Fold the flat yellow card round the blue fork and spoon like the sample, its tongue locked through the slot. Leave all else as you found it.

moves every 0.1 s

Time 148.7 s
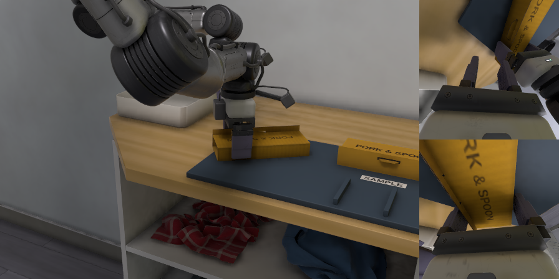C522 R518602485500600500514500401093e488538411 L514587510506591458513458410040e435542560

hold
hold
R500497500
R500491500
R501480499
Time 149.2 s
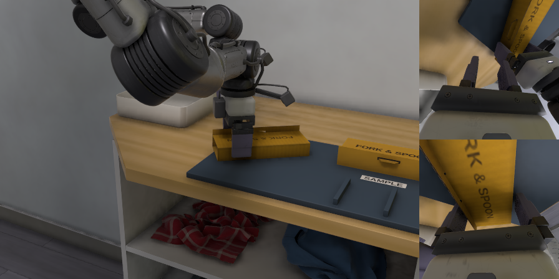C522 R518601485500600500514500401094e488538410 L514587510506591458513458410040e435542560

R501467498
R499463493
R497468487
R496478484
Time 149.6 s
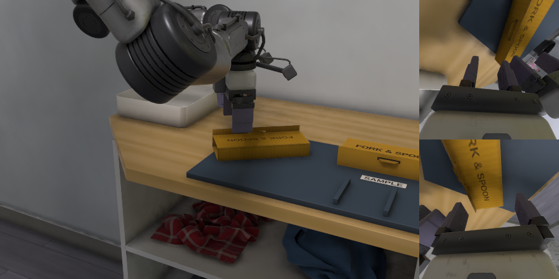C522 R518587483500600500514500401094e490535405 L514587510506591458513458410040e435542560

R496487488
R498494493
hold
R500499500
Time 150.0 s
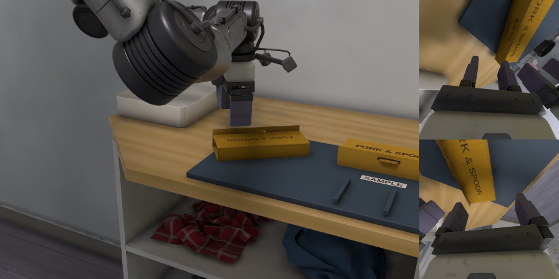C522 R516582478500600500514500401094e490534401 L514587510506591458513458410040e435542560

hold
hold
hold
hold
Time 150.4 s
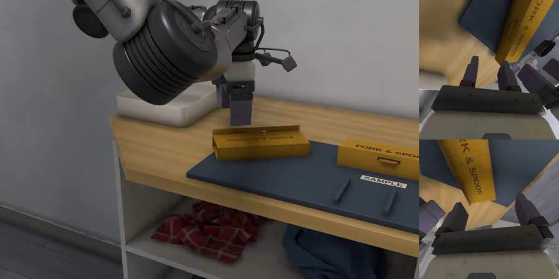C522 R516582478500600500514500401094e490534401 L514587510506591458513458410040e435542560

hold
hold
hold
hold
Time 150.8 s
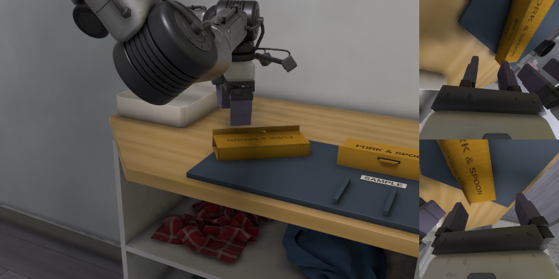C522 R516582478500600500514500401094e491534401 L514587510506591458513458410040e435542560

done
